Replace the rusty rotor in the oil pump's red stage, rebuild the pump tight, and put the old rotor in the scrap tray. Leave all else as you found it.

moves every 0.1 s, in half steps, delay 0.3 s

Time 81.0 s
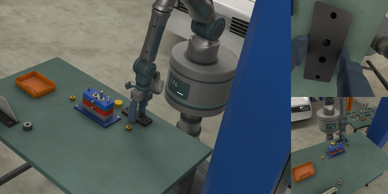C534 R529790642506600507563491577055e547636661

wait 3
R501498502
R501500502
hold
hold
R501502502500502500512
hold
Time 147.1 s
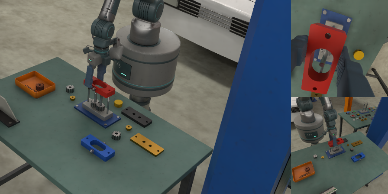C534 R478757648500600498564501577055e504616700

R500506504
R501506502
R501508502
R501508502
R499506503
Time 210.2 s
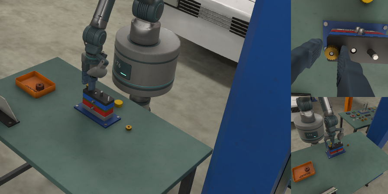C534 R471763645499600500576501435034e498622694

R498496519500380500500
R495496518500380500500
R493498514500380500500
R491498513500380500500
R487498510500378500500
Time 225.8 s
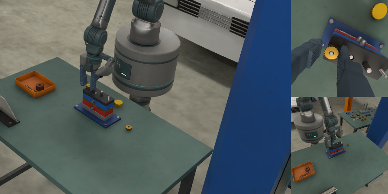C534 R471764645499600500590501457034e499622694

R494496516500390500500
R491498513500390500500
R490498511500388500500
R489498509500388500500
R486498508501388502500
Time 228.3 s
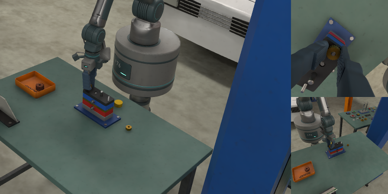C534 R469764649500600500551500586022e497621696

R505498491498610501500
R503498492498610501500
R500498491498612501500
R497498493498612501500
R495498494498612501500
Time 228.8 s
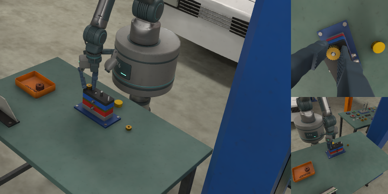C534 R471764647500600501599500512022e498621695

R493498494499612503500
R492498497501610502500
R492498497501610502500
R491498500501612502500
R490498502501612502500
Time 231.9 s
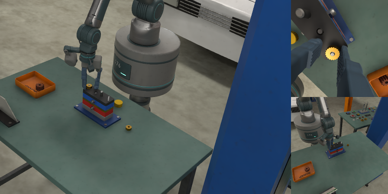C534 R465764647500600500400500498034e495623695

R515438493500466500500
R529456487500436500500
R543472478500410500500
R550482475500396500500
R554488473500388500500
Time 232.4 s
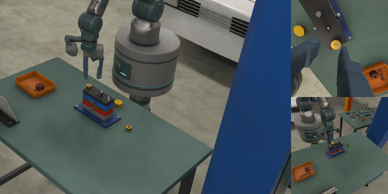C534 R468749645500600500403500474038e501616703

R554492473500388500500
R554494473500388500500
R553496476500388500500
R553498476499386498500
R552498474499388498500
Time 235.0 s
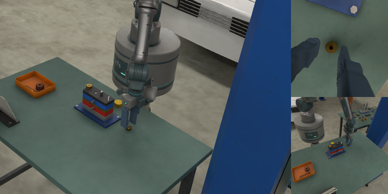C534 R518784618500600500563500577038e522639669

R498526501
R501520502
R501512502
R498506501
R498504501
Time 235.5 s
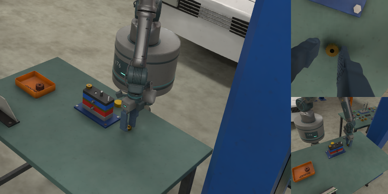C534 R518789617500600500564500577038e522643666

R498500501
hold
hold
R501500502500500500462
hold
hold
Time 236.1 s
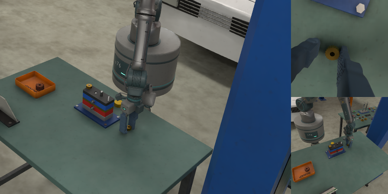C534 R518791616500600500564500577038e522644665

hold
hold
hold
R499492503
R498480501
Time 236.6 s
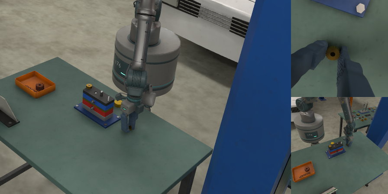C534 R518791616500600500564500577024e522644665

R498454501
R497426503500496500500
R493406508500488500500
R487400510500478500500
R477402513500462500500
R464408518500442500500
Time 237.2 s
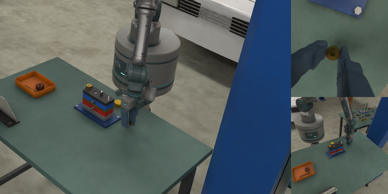C534 R517783616500600500563500578024e522639669

R452422524500424500500
R443446528501408502500
R437470531501400502500
R437486531501398502500
R438496533501400502500
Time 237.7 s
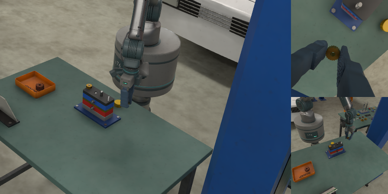C534 R510759620501600499525501597024e518624685

R442500531501404502500
R452506524500420500500
R468512517500446500500
R483512510499472503500
R494504505499488503500
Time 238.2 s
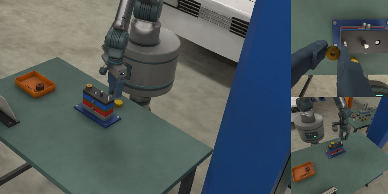C534 R492755628501600500433500574024e510621690

R500498504
hold
hold
R501502502
R502508504
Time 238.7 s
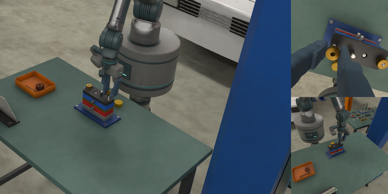C534 R489758630500600500420500560024e508622690

R502510504
R500510504
R499508503
R499506503
hold
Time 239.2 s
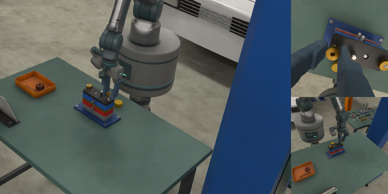C534 R489760630500600500420500560024e508623688

R502498504
R502498504
hold
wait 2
R501502502
R501506502
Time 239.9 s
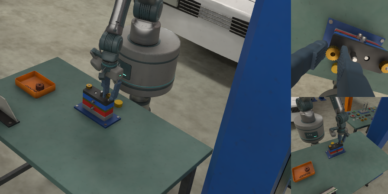C534 R489761630500600500420500560024e508623688

R499508503
R500506504500506500500
R502504505500534500500
R506500508498566501500
R509502509498594501500
R512502508499610498500
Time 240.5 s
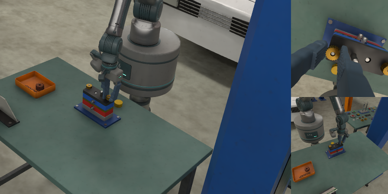C534 R489763630500600500423500564024e508624686

R513502505499618498500
R512500503499618498500
R512500501499618498500
R510500498499618498500
R509500496499620498500
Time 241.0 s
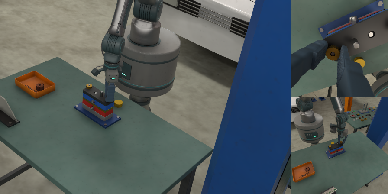C534 R491763631499600500504500600024e509624687

R508500494497620499500
R506500493497618499500
R503500492500618500500
R500500491500618500500
R497500493498618501500
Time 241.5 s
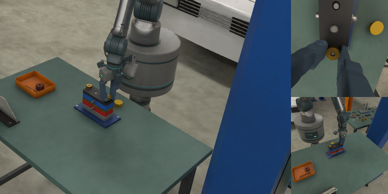C534 R494763629499600500585500553024e510624686

R494500492498620501500
R493500494498620501500
R489500496498618501500
R488500499500618500500
R487500501500618500500
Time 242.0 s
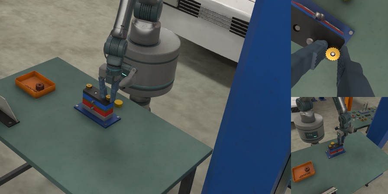C534 R494763626500600501587500451024e510625685

R488500503500618500500
R487500506501618502500
R488500508501620502500
R490500511500620500500
R491500513500618500500
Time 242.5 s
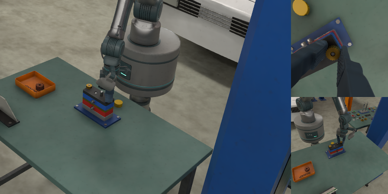C534 R491763625500600500498500400024e509626684

R493500514502618499500
R496500515502616499500
R498500514502604499500
R500500513502586499500
R500500509502550499500
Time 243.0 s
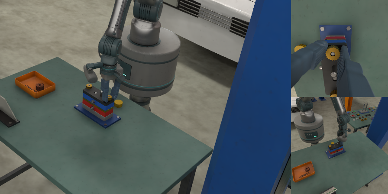C534 R488764626500600500411500455024e507626685

R501500506502518499500
hold
hold
R501496502500500500500
hold
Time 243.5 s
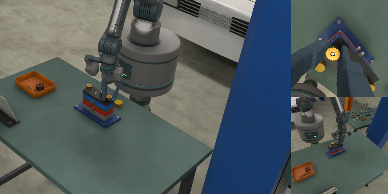C534 R488764628500600500401500515024e507625686

hold
hold
R499498503500500500510
R499498503500500500509
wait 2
R502496504500498500500
R500496500500472500500
R498496495500438500500
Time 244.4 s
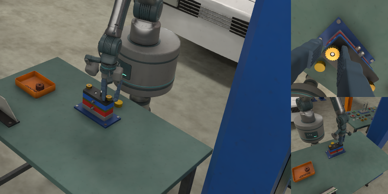C534 R488764628500600500401500515033e507625686

R498492492500408500500
R502488490500390500500
R507482490500382500500
R511480491499380498500
R513480494499380498500
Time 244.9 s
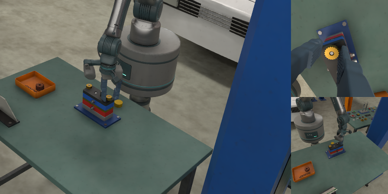C534 R488763627500600501406500466033e507626685

R514482498500380500500
R515486500498380501500
R517494503500380500500
R514498507500380500500
R513498509499378498500
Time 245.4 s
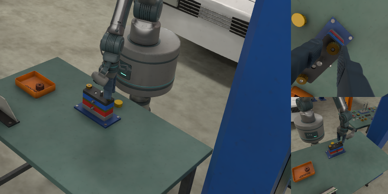C534 R491759624500600501488501401033e509624686

R512496512499378498500
R509496516500380500500
R507498516500380500500
R504498518500380500500
R499502518500380500500
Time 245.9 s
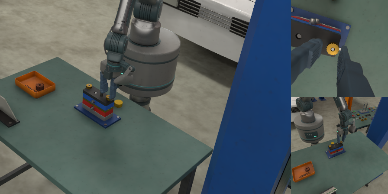C534 R494758626500600500584500445033e511623687

R495510518500380500500
R492514517500380500500
R491514515500380500500
R490512511500380500500
R487512510500380500500
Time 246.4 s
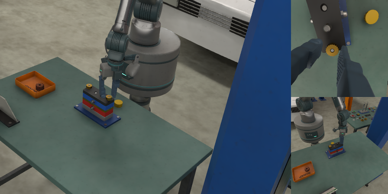C534 R494760630500600500587501550033e511622689

R485506507500378500500
R484500503500378500500
R486498498500380500500
R488500497500382500500
R489500494498392501500
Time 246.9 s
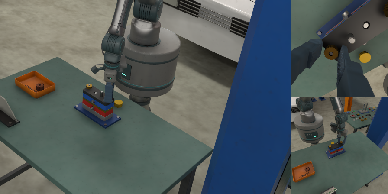C534 R491763631500600500494500600033e509623688

R491498495498406501500
R497496497500440500500
R504496498501476502467
hold
hold
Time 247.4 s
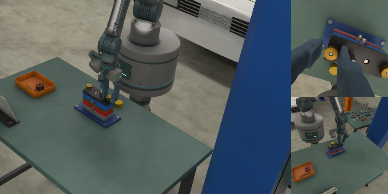C534 R488764630501600500415501553033e507625686

R499498503
hold
hold
R499498503499502498500
R501498506499528498500
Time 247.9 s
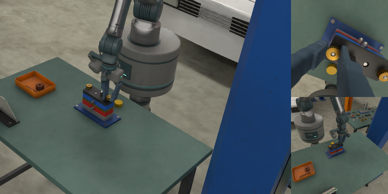C534 R488764629500600501413500549023e507625686

R503498507497562499500
R506498508498592501500
R509498509500612500500
R510498508499620498500
R511498506499620498500
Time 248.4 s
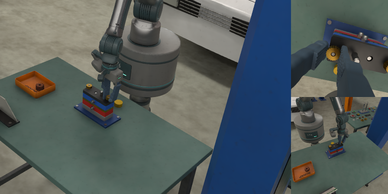C534 R489764630500600500430500572022e508625686

R512498503499620498500
R512498501500622500500
R510498498500622500500
R509498496498620501500
R506498495498620501500
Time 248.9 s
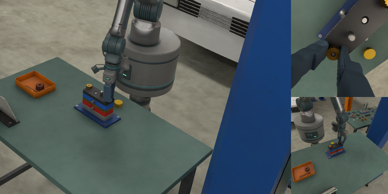C534 R492764630500600500531500595022e509624687

R506498493498622501500
R503498492498622501500
R500498491498620501500
R497498493498620501500
R495498494498620501500
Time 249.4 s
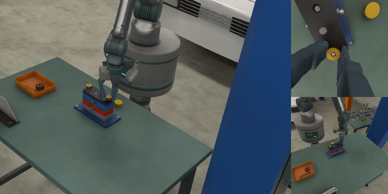C534 R494764628500600500599500514022e510625685

R493498494500620500500
R491498495500622500500
R490498498501622502500
R489498501501620502500
R488498503501620502500
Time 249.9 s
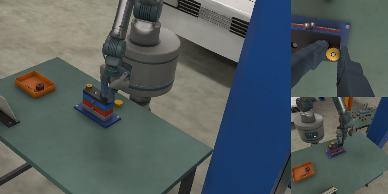C534 R493764625500600500557500418022e510626684

R489498505500620500500
R491498509500620500500
R492498510500620500500
R492498512502622499500
R495498513502620499500
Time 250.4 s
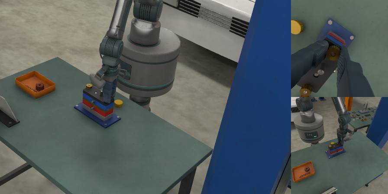C534 R490764625500600500452500412022e508626684

R497498512502608499500
R499498512502592499500
R500498509502560499500
hold
R499498503500504500500
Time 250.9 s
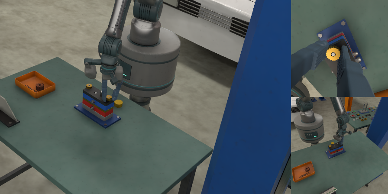C534 R488764628500600500400500497022e507626685

hold
hold
R499498503500500500511
hold
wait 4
R502496504500498500500
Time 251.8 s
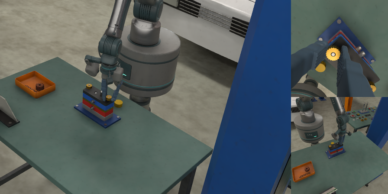C534 R488764628500600500401500515030e507626685

R500494500500472500500
R496494495500438500500
R498490490500410500500
R502486490499392498500
R508482490497382499500
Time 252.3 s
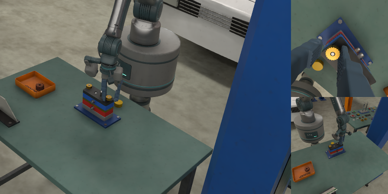C534 R488764628500600501400500494034e507626685

R511482491498378501500
R513482494500378500500
R514482498500380500500
R515486500500380500500
R517492503500380500500
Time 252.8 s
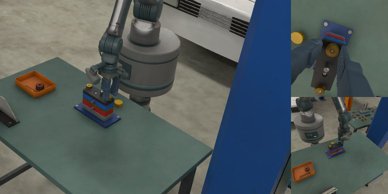C534 R489760624500600501457501410034e509625685

R514496507499380498500
R513498509499380498500
R510498513500380500500
R511498515500380500500
R507496516500378500500
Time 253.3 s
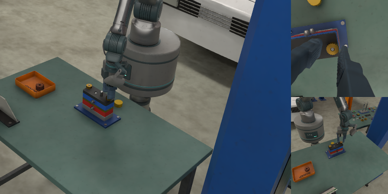C534 R493759625500600501561501421034e511624687

R504496518499378498500
R499502518499380498500
R495510518500380500500
R492514517500380500500
R491514515500380500500
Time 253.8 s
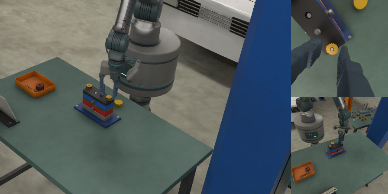C534 R495759628500600500598500519034e511622689

R490514511500380500500
R487512510500380500500
R485506507500380500500
R484500503498380501500
R486498498498378501500
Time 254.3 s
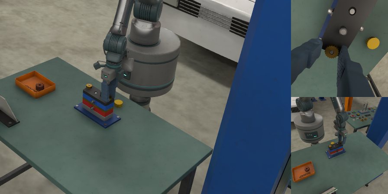C534 R493763631500600500538500593034e510623688

R488498497500380500500
R489498494501392502500
R491498495500408500500
R497498497500440500500
R502498499498476501466
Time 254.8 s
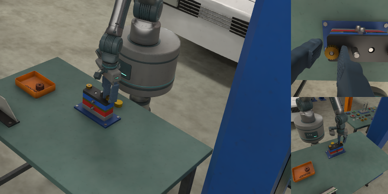C534 R489764631501600500435500576034e507624687

hold
R503496501
hold
hold
hold
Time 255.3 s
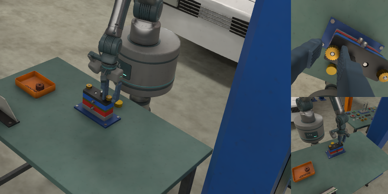C534 R488764629500600500413500549025e507625686

R499496503499502498500
R502496504499528498500
R505498506499562498500
R508498507499592498500
R510496508499610498500
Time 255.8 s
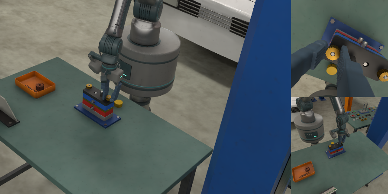C534 R488764630500600500417500555024e507625686

R511496506499618498500
R512498503500620500500
R512498501498622501500
R511498499498622501500
R510498498497620499500
